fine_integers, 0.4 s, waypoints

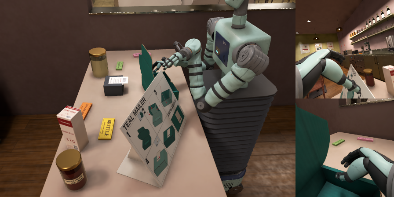R 432 -275 108, 71 13 -70, 18 -98 0, 26, tips 13 20 105, 18 59 105, 3 59 105. L 423 158 368, 78 26 -57, -17 -79 -59, 80, tips 13 7 104, 18 -86 105, 3 -86 106. Base. Camera 587 1045 851, -7 -80 -59, -100 10 -1
43231,-27532,10775,-28203,-2551,-11949,2609,1299,2000,10465,1775,5852,10534,345,5888,10531,42341,15848,36841,-23493,5698,-10804,8030,1263,715,10429,1784,-8555,10495,343,-8595,10569,0,0,0

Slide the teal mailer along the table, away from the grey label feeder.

44129,-27546,7368,-28203,-2554,-11949,2584,1315,1977,10468,1769,5883,10582,348,5829,10595,42333,15851,36848,-23493,5699,-10806,8034,1278,726,10450,1779,-8559,10492,340,-8645,10527,-1,0,0
